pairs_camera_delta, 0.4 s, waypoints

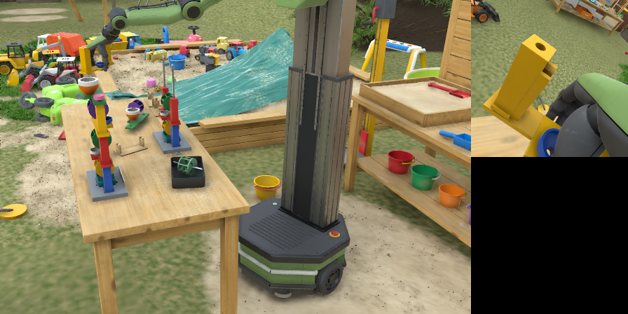R -556 -361 2001, -2 93 38, -94 -14 30, 51, tips 16 11 124, 21 77 125, 3 77 125, -12 76 121. Base. Camera 776, 1 -91 -42

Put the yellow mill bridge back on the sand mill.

position x=+1 y=-40 z=-18 rotation rx=-0.2 ry=-0.1 rz=-0.1 grip=-15 thumb thumb_x=-2 thumb_y=+23 thumb_z=-4 index index_x=+0 index_y=-13 index_z=-2 middle middle_x=+0 middle_y=-8 middle_z=-2 ring ring_x=+0 ring_y=-3 ring_z=-1 | base forward=+0 left=+0 turn_left=+0.0
